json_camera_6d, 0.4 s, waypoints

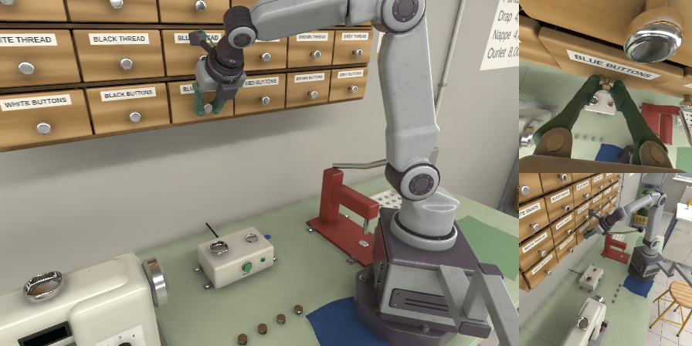R -111 -143 678, -37 39 84, 85 -22 48, 21. Camera 610, 1 -91 -42
{"arm": {"position": [-0.111, -0.143, 0.678], "rotation": [-0.373, -0.893, 0.251, 0.851, -0.222, 0.476], "gripper": 0.021}}

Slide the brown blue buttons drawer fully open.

{"arm": {"position": [-0.081, -0.123, 0.635], "rotation": [-0.373, -0.893, 0.251, 0.851, -0.222, 0.476], "gripper": 0.000}}
